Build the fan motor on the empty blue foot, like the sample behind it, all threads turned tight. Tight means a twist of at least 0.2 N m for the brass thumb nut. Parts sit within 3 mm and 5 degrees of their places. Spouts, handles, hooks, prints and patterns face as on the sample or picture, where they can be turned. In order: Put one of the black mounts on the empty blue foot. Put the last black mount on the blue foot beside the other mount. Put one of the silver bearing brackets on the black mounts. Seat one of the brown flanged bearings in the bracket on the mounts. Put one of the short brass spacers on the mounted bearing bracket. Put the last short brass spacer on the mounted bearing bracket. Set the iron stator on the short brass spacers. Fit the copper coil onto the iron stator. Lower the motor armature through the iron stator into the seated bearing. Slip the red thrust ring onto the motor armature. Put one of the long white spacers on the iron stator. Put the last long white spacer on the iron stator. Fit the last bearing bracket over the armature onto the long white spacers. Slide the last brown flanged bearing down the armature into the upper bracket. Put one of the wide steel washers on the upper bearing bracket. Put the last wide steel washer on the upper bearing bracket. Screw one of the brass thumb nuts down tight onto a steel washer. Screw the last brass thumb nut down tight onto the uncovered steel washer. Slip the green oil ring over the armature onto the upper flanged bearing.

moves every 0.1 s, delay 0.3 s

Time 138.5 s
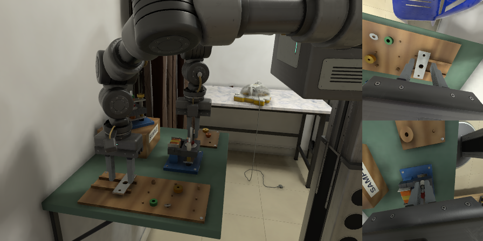C521 R510591451500600500599500486011e504493503 L461600398500600500402500520041e493499356

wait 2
R500494500
R501488500
R501481500e501482503
R502479503500500500512e502481503
R505484512e501486513
R510495523e500495522
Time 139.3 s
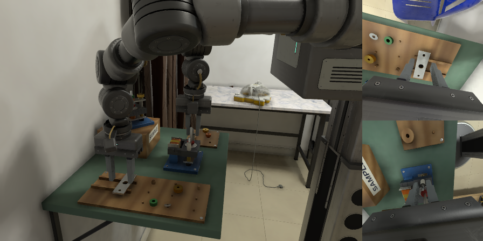C521 R510588451500600500599500486019e504491504 L461600398500600500402500520041e493499356

R515508535e500505530
R519517542e500511536
R521521545e502517537
R521522545e503518540
R521522545e505519539 L502501505
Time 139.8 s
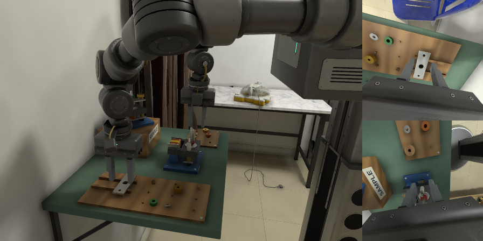C521 R514585461500600500599500486031e504486511 L461600398500600500402500520041e493499356

R519521544e508518539 L502502510
R518520539 L503509513
R515517533500500499500 L503514511
R509509523 L501512507
R506506514 L501512502
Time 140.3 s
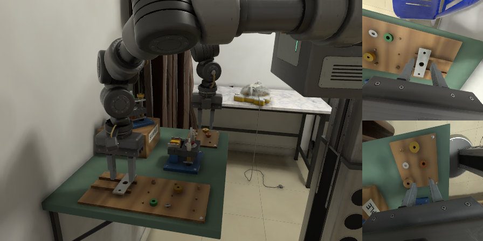C521 R524596483500600500599500486031e506495530 L462601400500600500402500520041e493499358

R503503506
L500503499
R500500500
L500500500500500500481
hold
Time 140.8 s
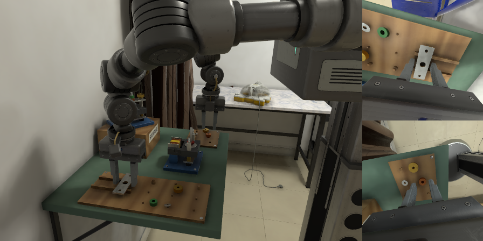C521 R528600491500600500599500486031e509500541 L462606402500600500402500520041e493504360

hold
hold
hold
hold
hold
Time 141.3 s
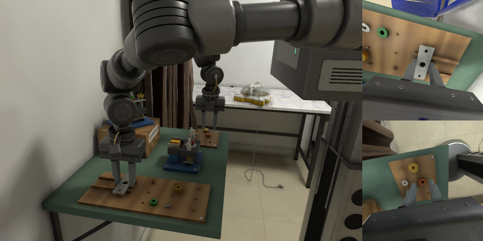C521 R528600491500600500599500486031e509500541 L462606402500600500402500520031e493504360

hold
L501493500
L502485501e500485499
L507472507e499478498
L515463514e501475499
L528463523e500476501
L537468530
L542473535
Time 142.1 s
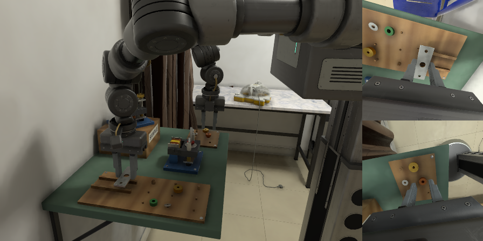C521 R528600491500600500599500486031e509500540 L463601403500600500402500520031e493499360

L542477536
L543475537
L543476537e499483530
L544477537e501474536
L544480537e503474541
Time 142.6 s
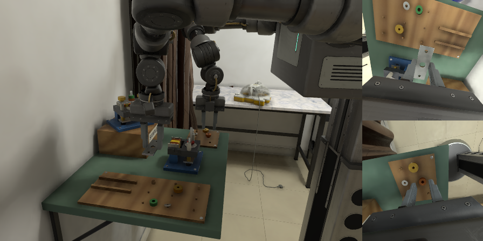C521 R528600491500600500599500486031e509500541 L482584419499600500402499520031e492490364

L540486534
L535492530
L525497521
L516499513
L508500506
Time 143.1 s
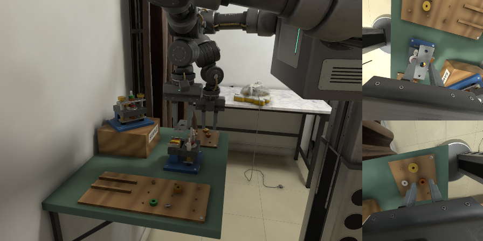C521 R528600491500600500599500486031e509500540 L502575437499600500402499520031e493480381

hold
hold
hold
hold
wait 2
L500504500
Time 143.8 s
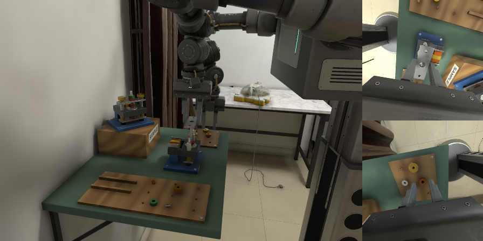C521 R528600491500600500599500486031e509500540 L508575442500600500402500520031e493480388

L500510500
L500516500
L500518500
L500516500
L500512500
L501508500
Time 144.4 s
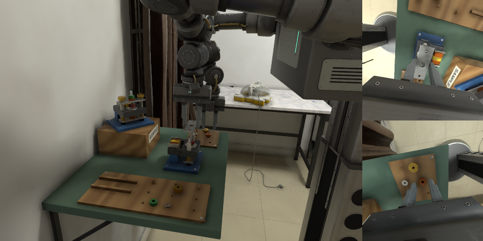C521 R528600491500600500599500486031e509500540 L508579442500600500402500520031e493483389

L501506500
L500504500
hold
hold
hold
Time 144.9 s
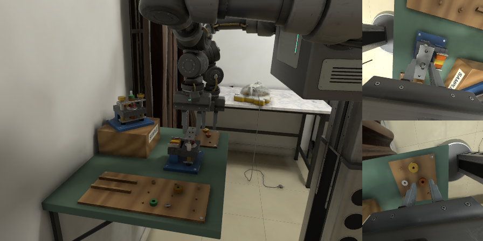C521 R528600491500600500599500486031e509500540 L508584442500600500402500520031e492488390

L501503500
L501507500
L500510500
L499508500
L500505500
hold
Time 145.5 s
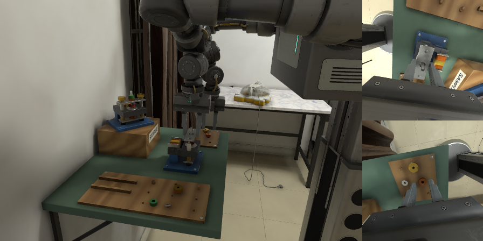C521 R528600491500600500599500486031e509500540 L508586442500600500402500520031e492490390

hold
hold
L500500499500500500510
L500500499500500500506
hold
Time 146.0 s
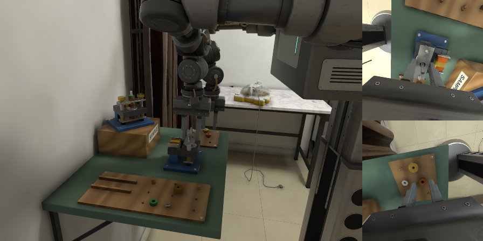C521 R528600491500600500599500486031e509500540 L508588442500600500402500520031e492491390

hold
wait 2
L500494500
L500487500
L499478498e501480495
L499475493500500500489e502478492
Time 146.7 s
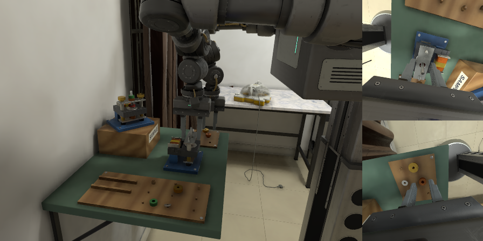C521 R528600491500600500599500486031e509500540 L508588441500600500402500520037e492491390

L496484481e500484479
L492498468
L488511456
L487519451
L486524448
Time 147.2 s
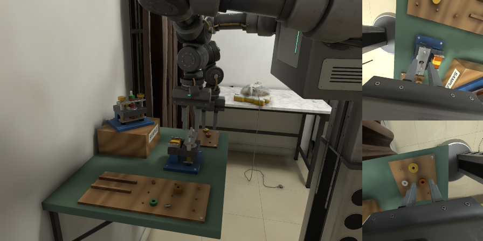C521 R528600491500600500599500486031e509500541 L507580437500600500402500520026e492484386

L487524448
L487524448e508515451
L487524449e510512454
R500503499 L486524449e513514454
R500508498 L487523451e515515455
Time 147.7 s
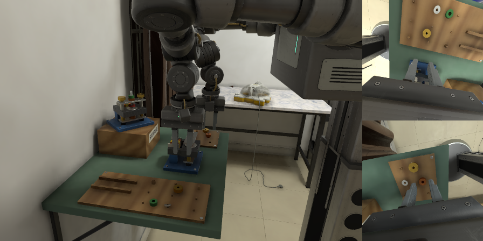C521 R528600491500600500599500486031e509500541 L501588415500600500402500520026e492490362

R501514498 L489521455e515514461
R499514498 L490516462
R500513499 L493512474
R500509500 L496507485
L498503493
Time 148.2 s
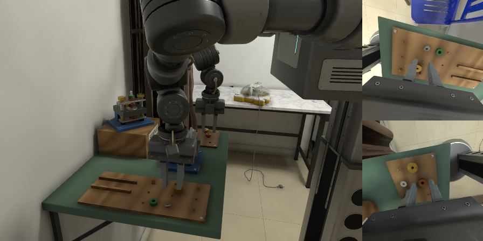C521 R528604490501600500599499486031e509503540 L494600389500600500402500520026e499497340

hold
R500500500
R500500500500500500482
hold
hold
hold
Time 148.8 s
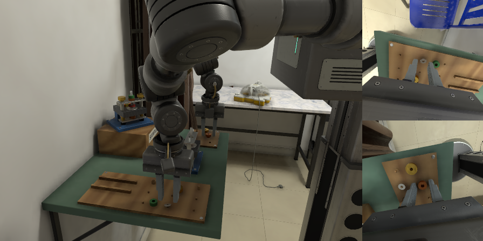C521 R528607490500600500599500486031e509506540 L493603383500600500402500520026e502499333

hold
hold
hold
R500500500500500500490
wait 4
R500494500
R500486499
R497473493
R494465484e493465483 Le499500500
R489463472
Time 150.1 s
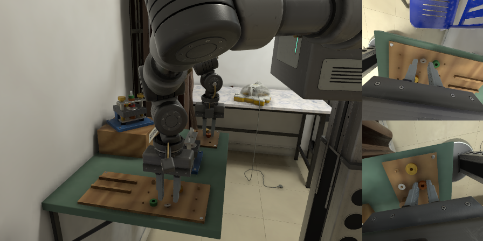C521 R528606490501600500599500486021e509506540 L493603383500600500402500520026e502499333

R485466461500500500500
R482470455
R481472453
R481473454
R481473453e499476460
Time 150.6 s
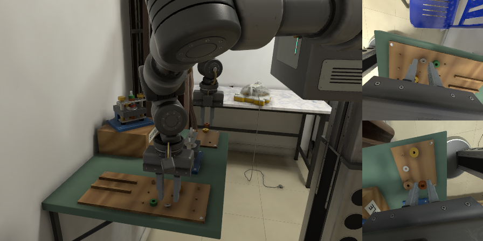C521 R524591481500600500599500486021e506491530 L493603383500600500402500520026e502499334

R481473453
R481474453
R484476458
R487480465
R490486477
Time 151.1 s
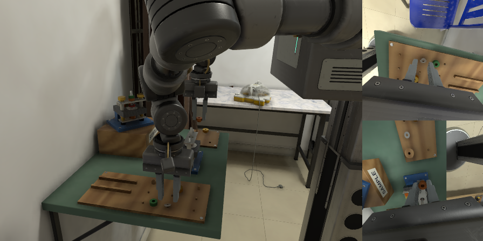C521 R515578458500600500599500486021e505480511 L493603383500600500402500520026e502499334

R494492486
R497496494
hold
hold
R500500500
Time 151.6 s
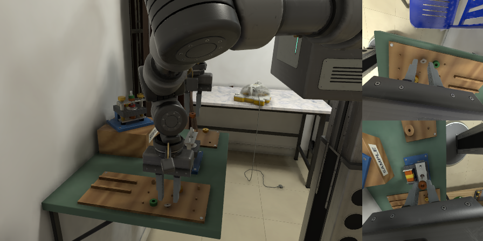C521 R509569442500600500599500486021e507475498 L493603383500600500402500520026e502499334

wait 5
R500505500
R500510500
R500516501
R500517501
R501515501
